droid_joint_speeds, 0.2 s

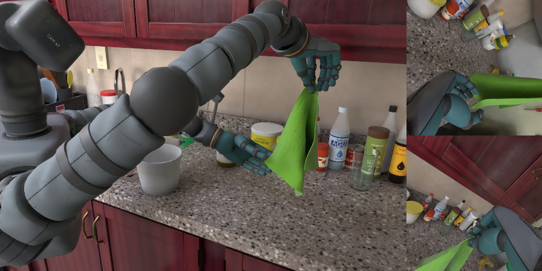R joints 132 16 -111 55 -70 47 -162, 627 -28 1307, 39 17 -90, 83 35 43, 0, tips 13 38 125, 22 48 125, 4 49 126, -12 46 122, -27 49 110. L joints 84 50 -85 108 45 -29 157, 563 28 1116, 33 -94 -6, -82 -31 49, 32, tips 15 -24 124, 21 -71 125, 4 -71 125, -13 -72 122, -28 -73 109. Torso joints 740. Camera 207 -602 1448, 27 89 -36, 96 -29 0

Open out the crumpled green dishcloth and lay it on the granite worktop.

[0.00, 0.00, 0.00, 0.00, 0.00, 0.00, 0.00, 1.00, 0.000, 0.000, 0.000, 0.000, 0.000, 0.000, 0.000, 0.000, 0.000, 0.000, 0.000, 0.000, 0.000, 0.000, 0.000, 0.00, 0.00, 0.00, 0.00, 0.00, 0.00, 0.00, 0.66, 0.000, 0.000, 0.000, 0.000, 0.000, 0.000, 0.000, 0.000, 0.000, 0.000, 0.000, 0.000, 0.000, 0.000, 0.000, 0.000]
